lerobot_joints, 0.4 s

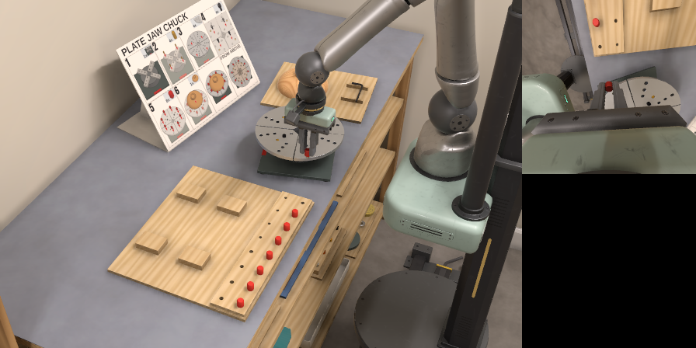R joints -32 5 7 126 0 49 130, 327 228 135, 0 0 -100, 100 -1 0, 14. Torso joints 479. Base. Camera -141 1509 1205, 32 -69 -65, -91 -42 0
{"j1.pos": -32.0, "j2.pos": 4.7, "j3.pos": 6.6, "j4.pos": 126.1, "j5.pos": -0.4, "j6.pos": 49.1, "j7.pos": 129.6, "grip.pos": 12, "t1.pos": 478.7, "forward.pos": 0.0, "left.pos": 0.0, "turn_left.pos": 0.0}

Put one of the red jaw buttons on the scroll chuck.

{"j1.pos": -23.0, "j2.pos": 0.8, "j3.pos": -0.4, "j4.pos": 129.7, "j5.pos": 0.0, "j6.pos": 49.6, "j7.pos": 113.5, "grip.pos": 0, "t1.pos": 478.7, "forward.pos": 0.0, "left.pos": 0.2, "turn_left.pos": 0.0}
